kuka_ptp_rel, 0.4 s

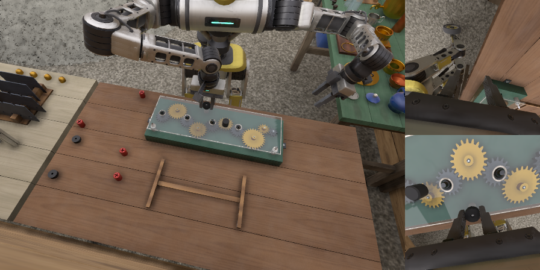R joints 108 21 -107 124 -81 72 107, 295 -39 920, -1 -1 -100, -14 -99 1, 29. L joints 129 110 -119 123 -74 99 -74, 260 373 948, -3 -37 -93, 100 -9 0, 48. Torso joints 378. Base. Camera 809 -50 1559, -51 0 -86, -4 100 2

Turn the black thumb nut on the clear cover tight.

R: PTP_REL {A1 -0.04, A2 0.21, A3 0.03, A4 0.20, A5 -0.21, A6 -0.14, A7 -0.13}
R: GRIP(43.6)
